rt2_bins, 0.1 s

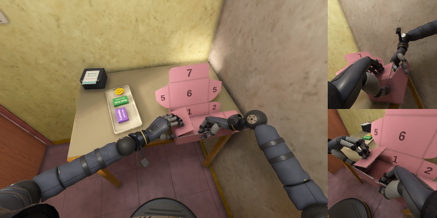R 445 -148 841, -39 47 -79, 86 50 -13, 0, tips 14 39 124, 23 53 125, 4 51 124, -13 48 121, -27 49 109. L 444 -32 880, 32 -71 -62, -49 44 -75, 52, tips 13 -13 125, 21 -81 125, 5 -81 125, -13 -81 121, -28 -84 109. Base. Head 3 52. Camera 125 5 1442, 61 4 -79, 6 -100 0

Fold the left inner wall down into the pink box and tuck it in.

0 128 128 128 128 128 128 254 128 128 128 128 128 128 128 128 128 128 128 128 128 128 128 130 130 128 119 135 137 156 128 128 128 128 128 128 128 128 128 128 128 128 128 128 128 128 128 128 128 128
